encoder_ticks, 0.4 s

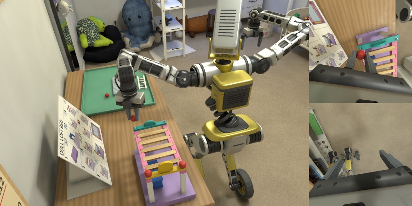R joints -5 115 28 116 -58 97 -145, 321 -338 220, 0 0 -100, 0 -100 0, 110. L joints 152 59 16 95 61 102 153, -174 514 250, 0 0 -100, -50 -86 0, 25. Torso joints 236. Base. Camera -984 565 913, 79 -14 -60, -24 -97 -8
1997,3355,2361,3367,1391,3156,402,110,3776,2720,2225,3132,2741,3209,3791,25,236,0,0,2048

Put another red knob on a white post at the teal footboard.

1996,3356,2361,3367,1391,3156,402,110,3771,2724,2234,3141,2745,3202,3787,0,236,0,0,2048
